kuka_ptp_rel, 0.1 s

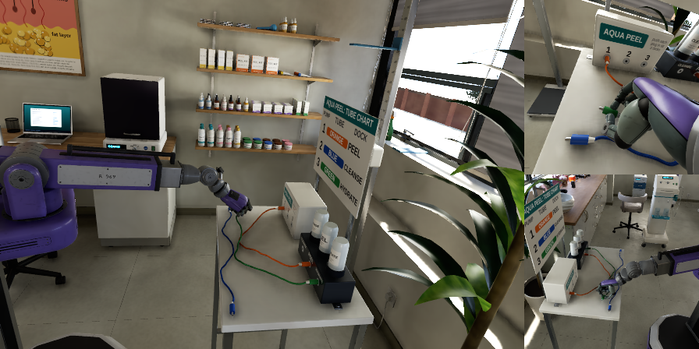R joints 5 82 49 -11 -40 52, 719 -54 900, 28 29 -92, 73 -69 0, 0, tips 17 36 106, 20 56 103, 7 33 70, -8 29 64, -17 31 57. Torso joints 647. Base. Camera 172 -1052 1523, 50 79 -37, 86 -50 9

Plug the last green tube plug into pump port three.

PTP_REL {A1 -0.30, A2 0.45, A3 4.9, A4 -3.82, A5 -1.86, A6 6.09}
